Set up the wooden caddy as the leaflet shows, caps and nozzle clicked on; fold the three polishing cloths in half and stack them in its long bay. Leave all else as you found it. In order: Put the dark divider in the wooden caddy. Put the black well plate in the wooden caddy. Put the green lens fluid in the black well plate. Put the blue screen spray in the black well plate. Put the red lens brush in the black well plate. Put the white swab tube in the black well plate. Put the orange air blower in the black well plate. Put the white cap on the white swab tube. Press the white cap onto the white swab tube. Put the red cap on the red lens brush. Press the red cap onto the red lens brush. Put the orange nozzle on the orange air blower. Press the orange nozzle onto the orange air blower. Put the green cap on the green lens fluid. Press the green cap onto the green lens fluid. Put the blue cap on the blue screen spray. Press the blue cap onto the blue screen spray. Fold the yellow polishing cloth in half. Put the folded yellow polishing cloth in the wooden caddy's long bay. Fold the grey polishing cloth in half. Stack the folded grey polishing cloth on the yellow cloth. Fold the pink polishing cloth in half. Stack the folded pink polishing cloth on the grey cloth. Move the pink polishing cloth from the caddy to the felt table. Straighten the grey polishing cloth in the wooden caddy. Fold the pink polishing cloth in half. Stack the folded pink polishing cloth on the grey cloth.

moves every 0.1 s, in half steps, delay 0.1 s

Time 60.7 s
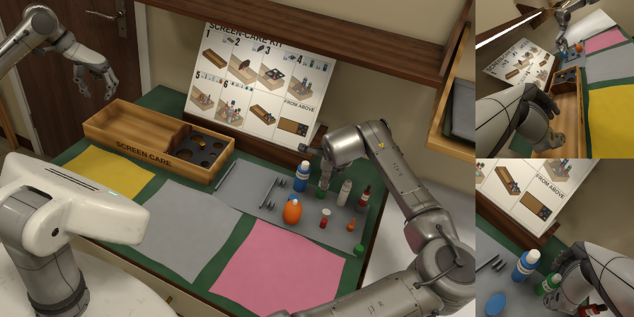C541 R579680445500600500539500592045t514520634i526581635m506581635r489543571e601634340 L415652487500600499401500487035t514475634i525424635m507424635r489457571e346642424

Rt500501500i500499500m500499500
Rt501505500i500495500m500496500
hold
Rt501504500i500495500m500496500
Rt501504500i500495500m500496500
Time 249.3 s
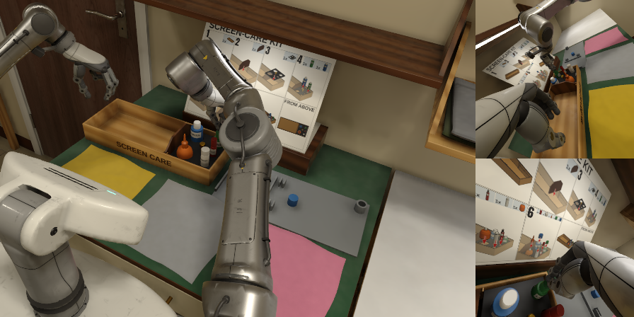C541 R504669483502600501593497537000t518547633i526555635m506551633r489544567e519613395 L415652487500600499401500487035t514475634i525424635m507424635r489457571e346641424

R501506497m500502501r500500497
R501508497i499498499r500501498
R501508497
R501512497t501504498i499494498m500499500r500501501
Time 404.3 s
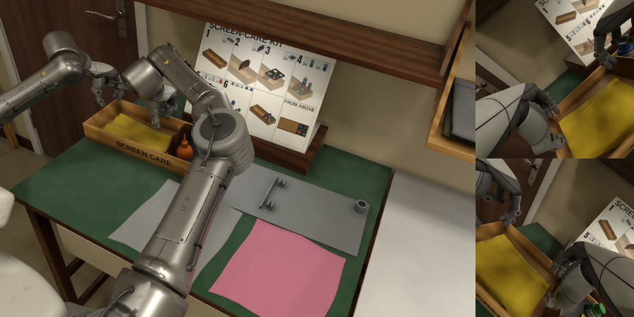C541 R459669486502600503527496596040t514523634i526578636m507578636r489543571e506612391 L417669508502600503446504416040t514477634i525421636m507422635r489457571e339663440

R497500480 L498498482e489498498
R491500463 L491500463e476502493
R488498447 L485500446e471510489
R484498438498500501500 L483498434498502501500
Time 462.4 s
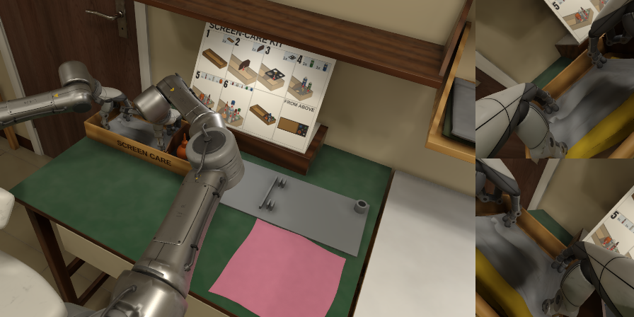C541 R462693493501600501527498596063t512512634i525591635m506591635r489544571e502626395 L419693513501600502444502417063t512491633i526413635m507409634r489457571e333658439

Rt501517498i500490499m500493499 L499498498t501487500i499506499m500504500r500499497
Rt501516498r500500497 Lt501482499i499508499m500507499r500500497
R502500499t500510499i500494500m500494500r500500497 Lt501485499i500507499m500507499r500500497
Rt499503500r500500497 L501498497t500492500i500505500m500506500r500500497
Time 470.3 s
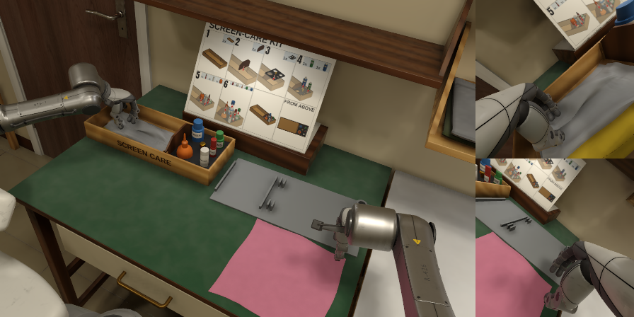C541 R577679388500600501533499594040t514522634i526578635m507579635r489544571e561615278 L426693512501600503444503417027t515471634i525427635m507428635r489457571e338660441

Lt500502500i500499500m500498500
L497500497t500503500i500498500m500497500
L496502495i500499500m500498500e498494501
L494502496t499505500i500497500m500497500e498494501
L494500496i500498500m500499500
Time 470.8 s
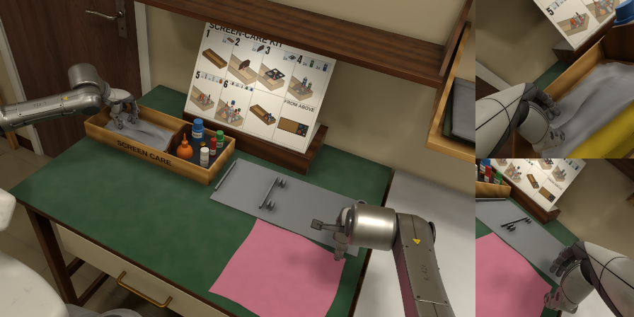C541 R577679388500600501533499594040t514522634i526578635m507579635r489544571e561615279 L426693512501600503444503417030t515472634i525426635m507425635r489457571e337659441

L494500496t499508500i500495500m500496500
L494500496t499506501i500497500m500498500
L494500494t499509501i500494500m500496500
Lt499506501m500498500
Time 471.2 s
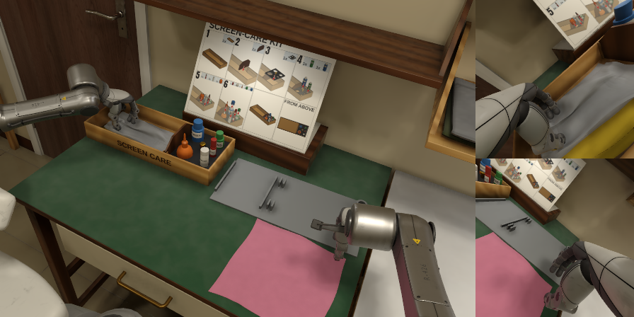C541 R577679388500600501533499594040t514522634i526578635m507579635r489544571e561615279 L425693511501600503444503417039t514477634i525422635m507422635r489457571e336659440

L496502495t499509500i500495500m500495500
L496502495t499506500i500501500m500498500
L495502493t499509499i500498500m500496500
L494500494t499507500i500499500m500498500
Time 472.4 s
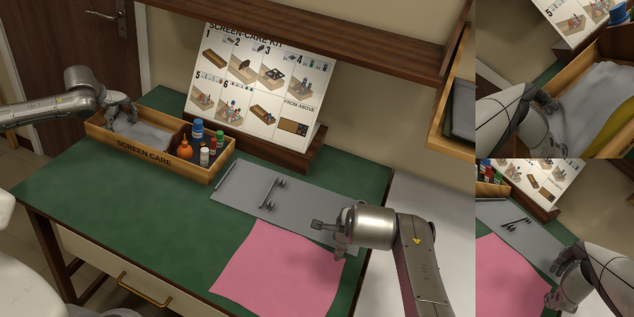C541 R577679388500600501533499594040t514522634i526578635m507579635r489544571e561615279 L424693509501600503444503417065t512492633i525411635m507411635r489457571e334659440

L497474499500500500500t500495501r500500497
L498464501m500501500
L498454501i500498500m500498500r500500502
L497452499m500498500
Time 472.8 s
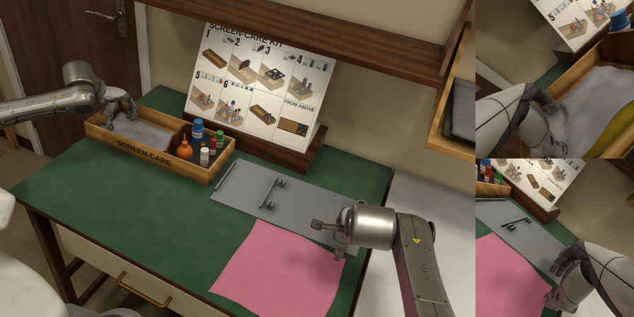C541 R577679388500600501533499594040t514522634i526578635m507579635r489544571e561615279 L424687509501600503444503417060t512489634i525412635m507412635r489457569e334655440

L497454499t500499500r500500502
L499460498
L499476498
hold
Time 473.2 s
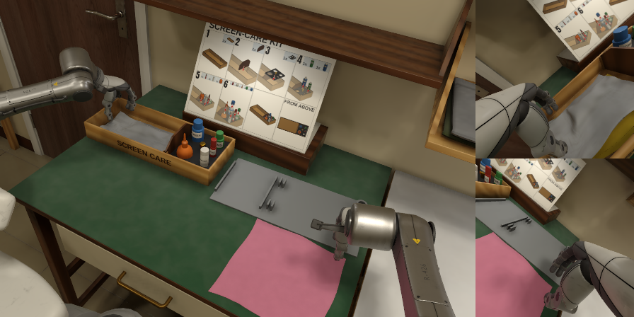C541 R577679388500600501533499594040t514522634i526578635m507579635r489544571e561615279 L423679509501600503444503417061t512488634i525410635m507410635r489457571e335651441

L497498499
hold
Lt500499500i500501500m500501500
L497494491500504500500t501495500i500505500m500505500
L495488480500510500500t501492500i500508500m500508500
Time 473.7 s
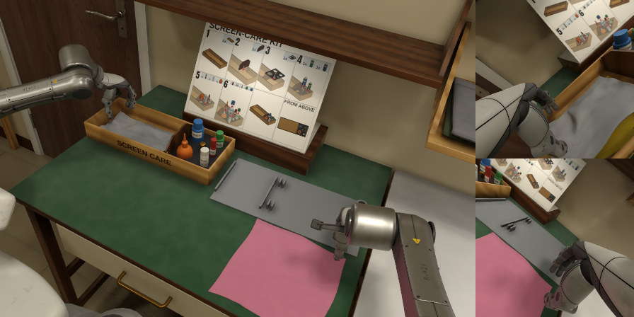C541 R577679388500600501533499594040t514522634i526578635m507579635r489544571e561615279 L423678508501600503443503418059t512487634i525412635m507412635r489457571e335651441

L493482469502518499500t502490500i500505500m500505500
L493478458502522499500t501496500i500505500m500505500
L497480444501520497500t501496500i500504500m500504500
L504484433499518498500i500503500m500502500r500500499
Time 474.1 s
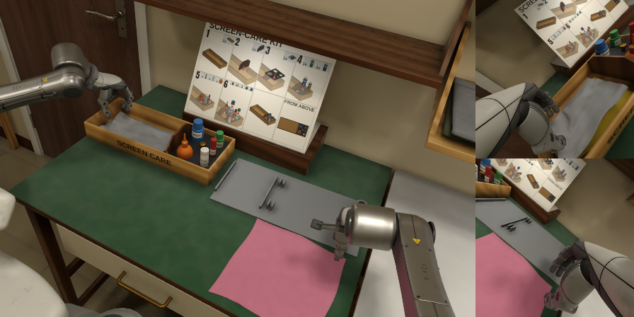C541 R577679388500600501533499594040t514522634i526578635m507579635r489544571e561615278 L423674500502600504433504426043t514479634i525419635m507419635r489457571e329650439

L514490419500512500500t500500499r499500500
L520494406498506501500t500499500i500501500m500501500r499500500
L523496398498504501500r500500501e492498496
L526496400498504501500e500496500
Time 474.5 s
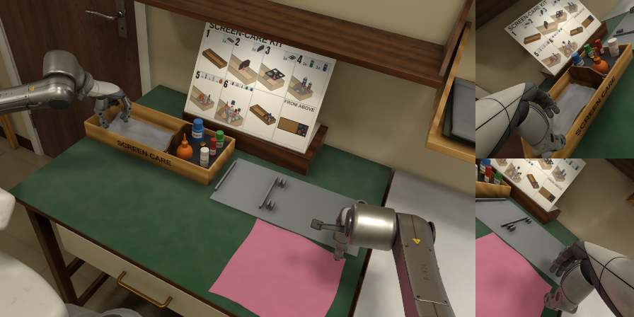C541 R577679388500600501533499594040t514522634i526578635m507579635r489544571e561615279 L427673481502600504428504431040t514477634i525421635m507421635r489457571e325650437

L536498404e515498507
L550500412497502499500
L567500425
L582500439
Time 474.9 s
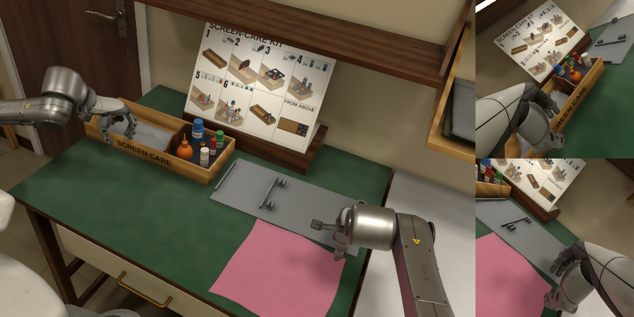C541 R577679388500600501533499594040t514522634i526578635m507579635r489544571e561615279 L435673465502600504427504432039t514477634i525421635m507421635r489457572e328650439

L591502444
L591502446
L591502446
L591502446
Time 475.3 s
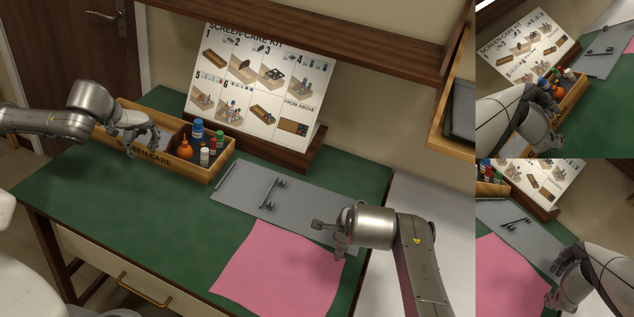C541 R577679388500600501533499594040t514522634i526578635m507579635r489544571e561615279 L456674452502600503427503432039t514477634i525421635m507421635r489457572e352652445

L591502446
L591502446
L593502446e605492497
L591502446
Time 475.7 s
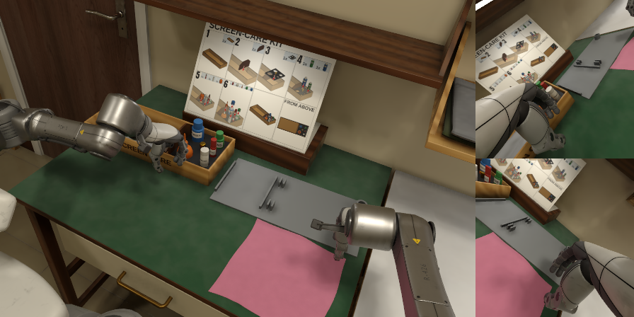C541 R577679388500600501533499594040t514522634i526578635m507579635r489544571e561615279 L476675440502600503427503432039t514477634i525421635m507421635r489457572e374651445

L589502447
R497496499 L589500447
L591502446
L591502446
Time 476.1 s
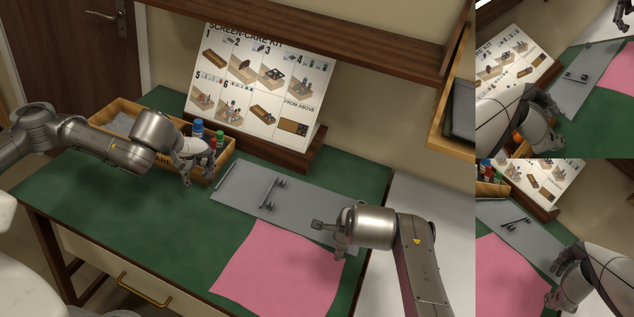C541 R577679388500600501533499594040t514522634i526578635m507579635r489544571e561615278 L496675429502600503427503432039t514477634i525421635m507421635r489457572e395650441

L588502448
R497498499 L584504451e582488462
R497502499500506500500 L582508456
R499504498502514499500 L579510459
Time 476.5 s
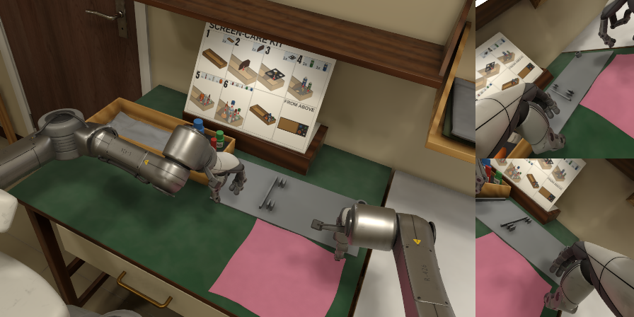C541 R577679388500600501534499594040t514522634i526578635m507579635r489544571e561615279 L515677419502600503427503432039t514477634i525421635m507421635r489457572e414648433

R499506498502518499500 L574516463
R499504498504518499500 L568516465
R499510496502518499500 L558520471
R499516496502516499500 L545524478
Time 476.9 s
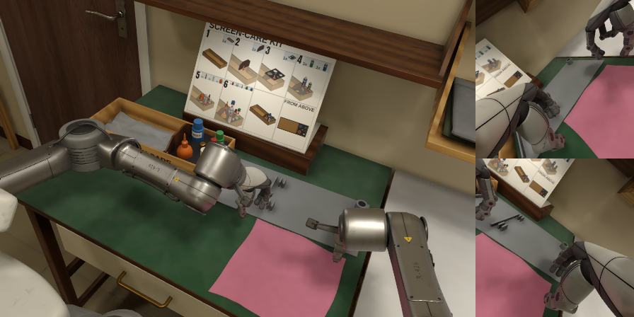C541 R578681388501600503546497589040t514522634i526578635m507579635r489544571e561615279 L530681412501600503427503432039t514477634i525421635m507421635r489457572e427648424

R497526499 L531532487
R497534499 L518538491
R497540499 L507540495
R497538499 L500538500e497518499
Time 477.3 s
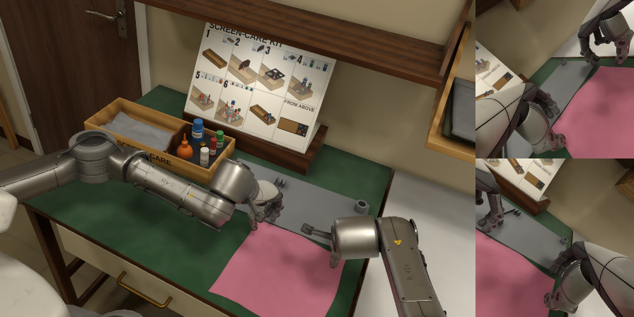C541 R578689388501600503550497587040t514522634i526578635m507579635r489544571e562616280 L535689409502600503427504432039t514477634i525421635m507421635r489457572e431652420

R497532499e504500518 L497534499
R497524499 L497526499
R497516499 L497516499
R496512499500502500500 L497512499
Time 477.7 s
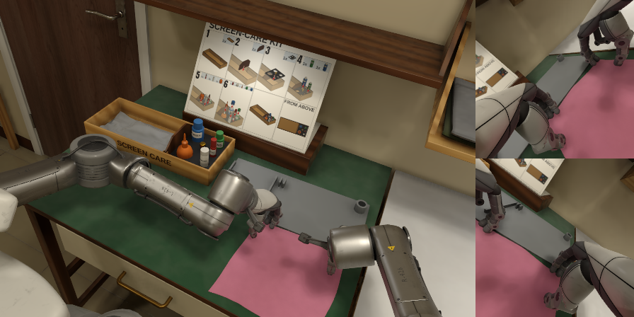C541 R578695388501600503549497587040t514522634i526578635m507579635r489544571e562616282 L535695409502600503427504432039t514477634i525421635m507421635r489457572e430655420

R497506499 L497508499
R497506499 L497506499
Rt500504500i500498500m500499500r500500499 Lt500501500
Rt500505500m500498500r500500497
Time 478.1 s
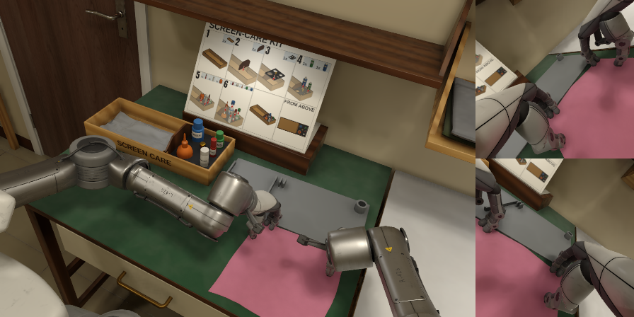C541 R578695388501600503550497586039t514523633i526578635m507579635r489544571e563616282 L535695409502600503427504432039t514476634i525421635m507421635r489457572e430656420

Rt500505500
Ri500498500m500498500r500500497
Rt500504500i500499500r500500497 Lt500502500
R498502501t500503500r500501497 L497502499
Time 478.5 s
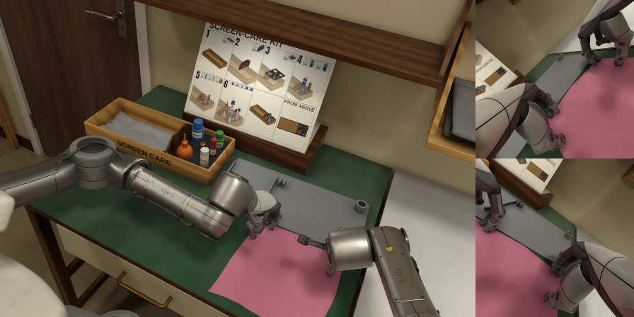C541 R578695387501600503550497586036t514524634i525575635m507576635r489544567e563616283 L535695409502600503427504432039t514477634i525421635m507421635r489457572e430656420

R498498501r500501499 L497500499
R498496501501498497500r500500501 L497496499500498500500
R498492501501494497500 L497492499500496500500
R497490499500486500500t500502500r500500502 L497490499498486501500
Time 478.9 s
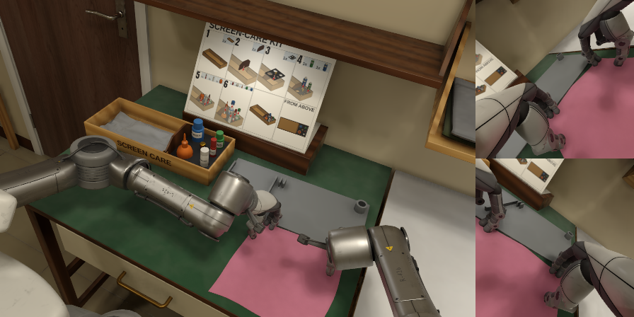C541 R578695388501600503549497587035t514524634i525575635m507576635r489544566e563616282 L535695410502600503428503431040t514477634i525421635m507421635r489457572e430655420

R497492499498478501500t500498500i500502500m500502500r500499505 L497492499498478501500e520486484
R499496498498476501500i500503500 L497496499498476501500t500499500e520480484
R500500500498480501500 L498500501498480501500e517478488
R497504499498488501500t500499500 L497504499498488501500e510482492
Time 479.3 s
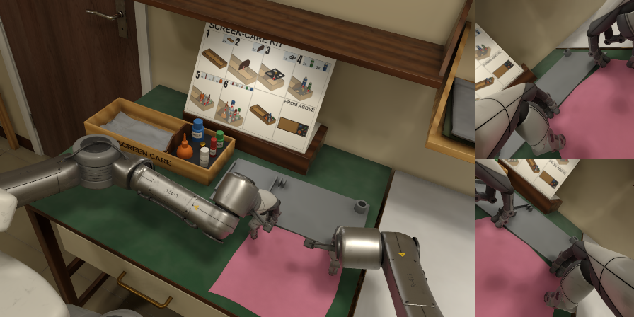C541 R578694388500600501534499594038t514524634i526578635m507578635r489543571e563616282 L535695409501600501439501420040t514477634i525421635m507421635r489457572e434652417

R496506499500496500500t500499500 L497506499e505486496
R496506499 L497504499e504482499
L497504499e502486499
R497504499 Le506490498
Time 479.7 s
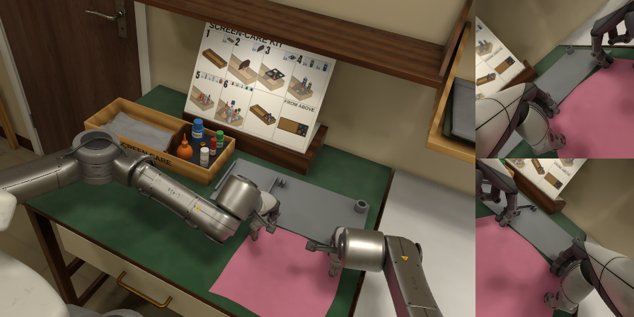C541 R578695388501600501533499595039t514523634i525578635m507578635r489543572e563616282 L535695409501600501441501419040t514477634i525421635m507421635r489457572e434648418

hold
Rm500501501
Ri500501501
Ri500500501m500500501 Li500501500m500501500
Rt500502500m500499500 Lt500499500r500500499
Rt500506499i500498499m500497499r500501497 Lt500495500i500503500m500503500r500500497
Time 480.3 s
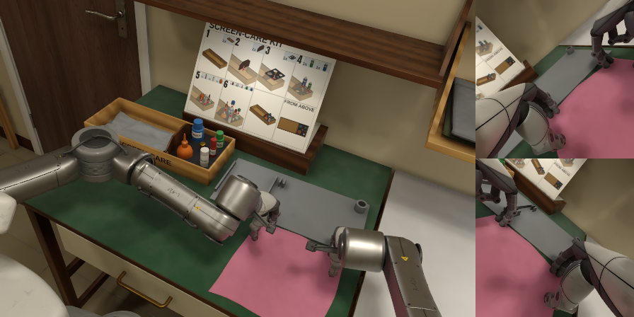C541 R578695388501600501533498595038t514523634i525577636m507577635r489543572e563617282 L535695409501600501441501419039t514477634i525421635m507421635r489457572e434647418

Ri500497499r500500497
Rt500506499r500500497 Lt500494499r500500497
Rt500505500r500500497 Lt500494499i500504499m500502499r500500497
Rt500504500r500500497 Lt500495499m500502499r500500497
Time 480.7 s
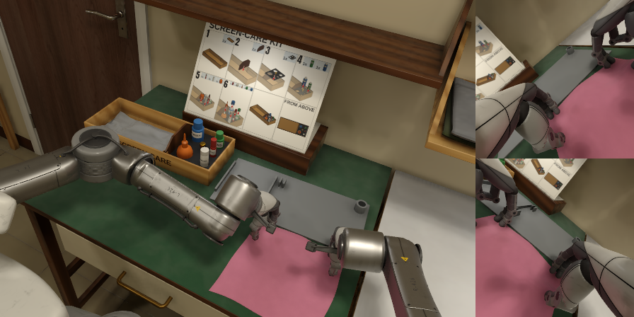C541 R578695388500600501533499595033t515527633i525576635m507575634r489543568e563617282 L535695409501600501441501419033t515472633i526422635m507424635r489457568e434647418

Rm500499500r500500497 Lt500497500r500500497
Rt500504499i500498500r500501498 Lt500498500i500503500m500501500r500499498
Rt500504499m500499500r500501498 Lt500498500r500499498
Rm500499500r500501499 Lt500498500i500503500m500501500r500499499
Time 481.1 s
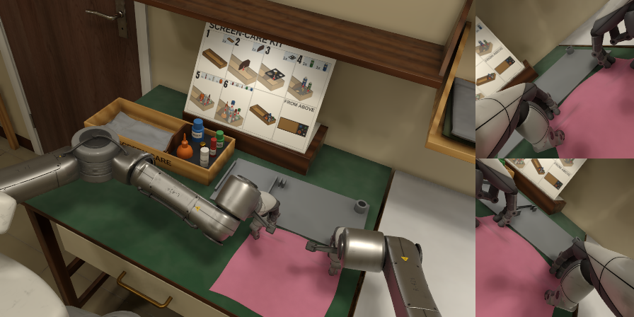C541 R578695388500600501533499595030t515528633i525575635m507574634r489544565e563617282 L535695409501600501441501419030t515471634i526424635m507426634r489456565e434647418

Ri500498500r500501499 Lr500499499
Rt500502500m500499500 Lt500497499m500502500
Rt500502500 Lt500497499i499503499
Rt500502500i500498500m500499500 Li499503500
Rt500502500m500499500 L497502499
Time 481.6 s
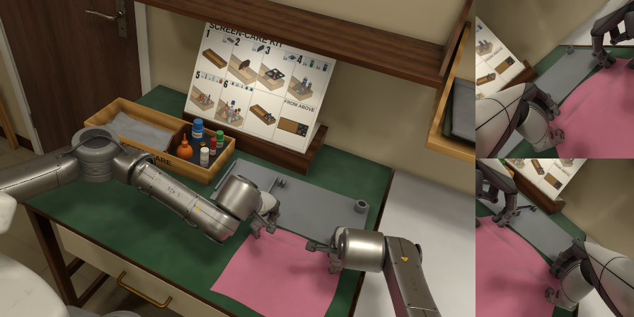C541 R578695388500600502533498595027t515531633i525574635m507573634r489545564e563617282 L535695409501600501441501419026t516469633i525426635m507428634r489455564e434647418

Rt500502500 Li500503500
Rt500502500i500497500m500499500 Lt500499500
Rt500502500
Rt500502500m500499500
Rt500502500i500496499m500499500 Lm500501500
Rm500498500
Lt499499500
R497502499t500502500 Li500503499
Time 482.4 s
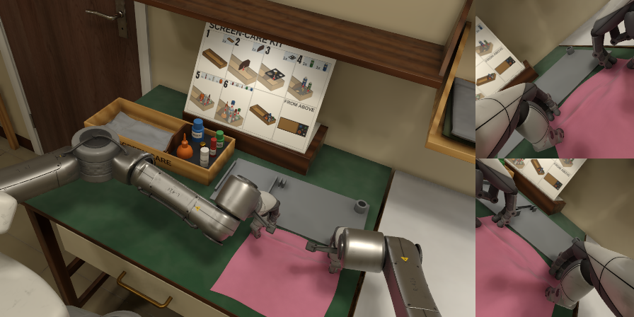C541 R578695388500600501533499595022t516533633i526572635m507570634r489545564e563617282 L535695410501600501441501419024t516468633i526426635m507428634r489455564e434647418

R497502499t500502500i500498500
Rt500503499m500499500 Lt500498500i500504500m500501500
Rt500504499i500497500m500498500r500500499 Lt500498500r500500499
Rt500504499 Lt500498500
Rt500503500 Lt500497500i499504500m500502500
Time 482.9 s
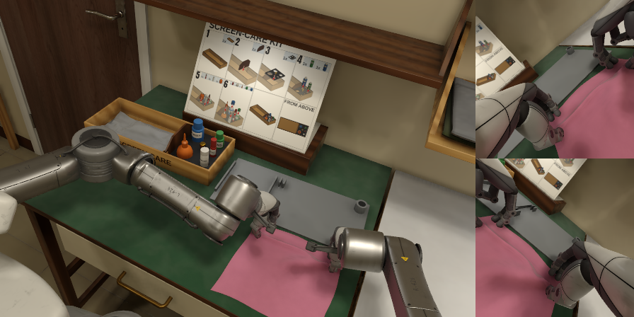C541 R578695388500600501533499595017t516536633i526570635m507568634r489545563e563617282 L535695410501600501441501419021t516466633i526428635m507429634r489455563e434647418

Rt500502500i500497500m500499500r500501499 Lt500498500i499504499r500499499
Rt499501500m500499500 Lt500498500m500502500
Rt500502500m500498500 Lt500498500i500505499m500502500
Rt500502500i499496499 Lt500498500
Rt500502500m500498500
Rt500502500 Lt500498500i499504500m500502500
Rt500502500i500496500
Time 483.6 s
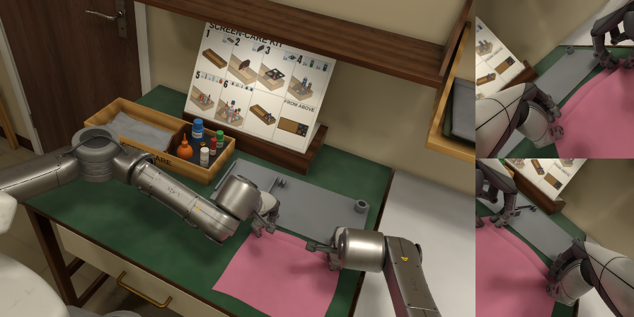C541 R578695388500600502533498595012t517539633i525568635m507565634r489546562e563617282 L535695410501600501441501419014t516463633i526431635m507433634r489454562e434647418

Rt500502500m500499500 Lt500498499
Rm500498500 Lt500497499i500505499m500502500
Rt500502500i499496499 L496504499t500498500
Ri499496499m500498500 Lt499499500
Rt500502499i499495499m500498500 Lt499499500m500501500
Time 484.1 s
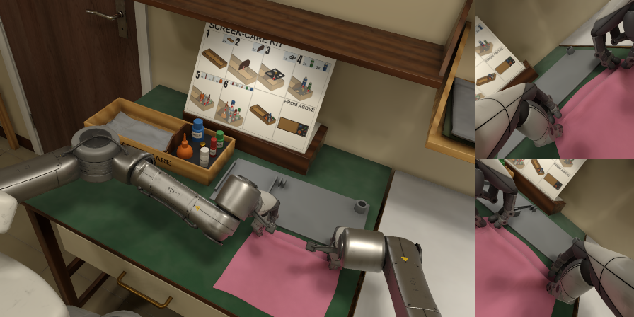C541 R578695388500600502533498595006t517542633i525566635m507563634r489546562e563617282 L535695410501600501441501419009t517459633i526433635m507436634r489454562e434647418

Rt500502499 Lt499499500i499505499m500501500
Rt500501499
Rt499501500 Lt499499500m500501500
Rt499500500 Lt500498500m500501500
Rt499500500 Lt500498500i499504499
Rt499500500i500497499m500499500 Lt500498500m500501500
Li499505499m500501500
Rt499502499i500496499 Lt500498499i499506499m500502499
Rt500505499i499495499m500498499r500500499 Lt500495498i499507498m500503499r500500499
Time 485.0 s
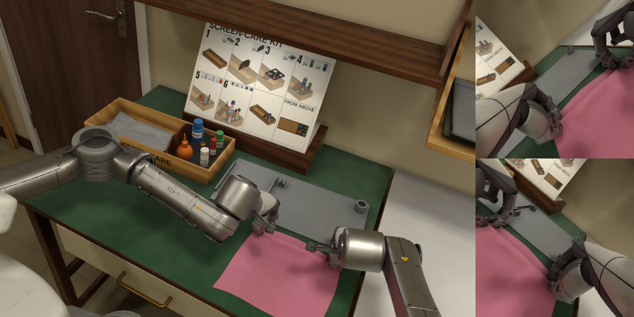C541 R578695388500600502533498595002t518543632i526563635m507561634r489546562e563617282 L535695410501600501441501419003t518456633i526436635m507438634r489454562e434647418

Rt500505499 Lt500495498m500503499
Rt500504499m500498499 Lt500496499
Rt499503499i499496499m500498499 Lt499498500r500500499
Rt499503499r500501499 Lt499498500
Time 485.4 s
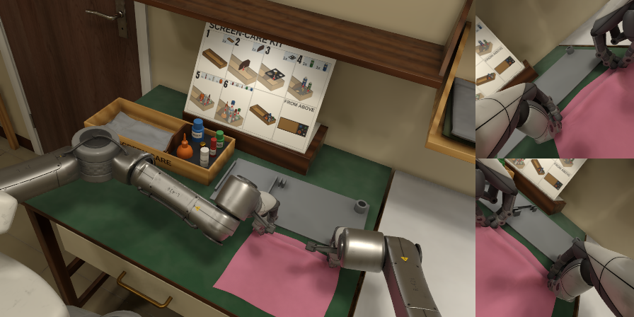C541 R578695388500600501533498595000t518547631i525561634m507559633r489546561e563617282 L535696410501600501441501419000t518453632i525440634m507441633r489454561e434647418

Rt499502499i500496499 Lt499498500i499503500m500501500
Rt499503499 Lt499498499m500502500
Rt499503499 Lt499498499i499504499
Rt499503499m500498500 L497502499t499497499i500504499m500502500
Rt499503499 Lt499497499
